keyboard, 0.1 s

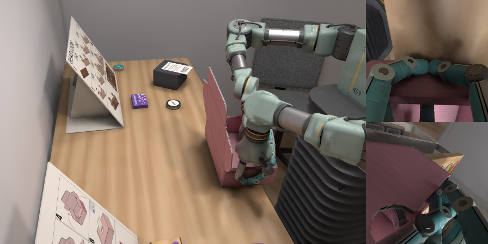R 254 609 695, 15 51 -84, 10 -86 -50, 41, tips 0 34 130, 14 23 156, -11 22 155. L 207 645 656, -1 100 0, -74 -1 -67, 7, tips 0 11 144, 8 0 142, -13 -7 145. Base. Camera 675, 2 57 82, 100 -4 0

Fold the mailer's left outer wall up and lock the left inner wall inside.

R> f2 x12 index 1 0 0 middle 0 -2 -1 L> x7
